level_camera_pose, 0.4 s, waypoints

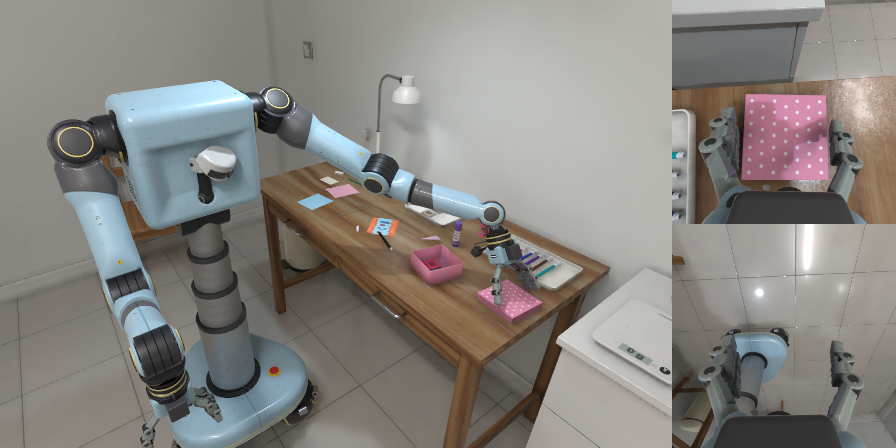R -302 735 479, -3 100 4, -82 0 -57, 104. L 466 722 842, 27 83 -49, -88 0 -48, 104. Camera 755, -1 50 86, 100 1 0
R424684370497600504418500443104 L617680460527583451412500452104

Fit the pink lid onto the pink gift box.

L616681460529582451412503452104
